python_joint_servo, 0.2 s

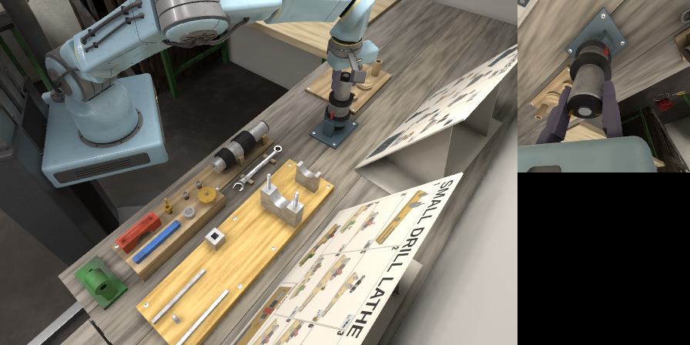R joints 51 56 64 83 154 -86 129, 614 -178 155, 0 0 -100, -100 -7 0, 37. Torso joints 495. Base. Camera 254 -739 636, 17 60 -78, 95 -30 -2
arm.servo_j([0.892, 0.972, 1.113, 1.456, 2.691, -1.505, 2.255])
arm.gripper.move(0.037)
torso.move(0.495)
base.move(0.000, 0.000, 0.000)

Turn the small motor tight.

arm.servo_j([0.837, 0.909, 0.993, 1.455, 2.764, -1.427, 2.585])
arm.gripper.move(0.031)
